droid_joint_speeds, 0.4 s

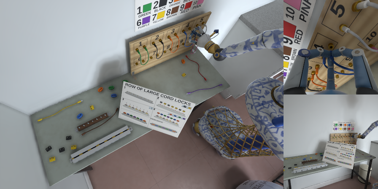R joints -49 46 -2 100 -135 54 -23, 629 400 290, 97 20 -16, -15 -3 -99, 6, tips 0 -9 132, 10 6 132, -10 6 132. Torso joints 588. Base. Camera -21 986 1016, 38 -16 -91, -29 -96 4

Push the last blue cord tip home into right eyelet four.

[0.03, 0.04, -0.01, -0.05, -0.03, -0.03, 0.01, 1.00, 0.000, 0.000, 0.000, 0.000, 0.000, 0.000, 0.000, 0.000, 0.000, 0.000, 0.000, 0.000, 0.000]
